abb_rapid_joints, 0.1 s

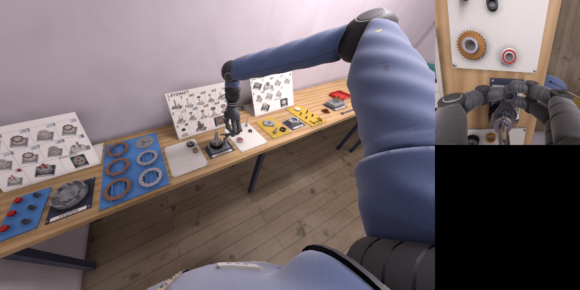R joints 109 31 -122 94 -71 18 -47, 801 -218 896, -9 -3 -100, -95 -30 10, 10, tips 0 -18 158, 15 13 159, -15 16 161. Torso joints 661. Camera 138 -18 1479, 70 -12 -71, -17 -99 0
MoveAbsJ [108.7,31.1,-121.9,94.3,-71.1,17.7,-46.8], vmax, fine, tool0;
g_MoveTo 9.7;
Set_thumb [0.0,-17.6,158.3];
Set_index [15.2,13.0,159.5];
Set_middle [-15.2,16.3,160.6];
Set_torso [660.6];

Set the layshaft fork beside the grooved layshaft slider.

MoveAbsJ [108.0,30.6,-121.7,94.3,-70.4,17.5,-46.2], vmax, fine, tool0;
g_MoveTo 0.0;
Set_thumb [0.0,-8.6,153.3];
Set_index [15.2,7.4,157.1];
Set_middle [-15.2,6.4,155.6];
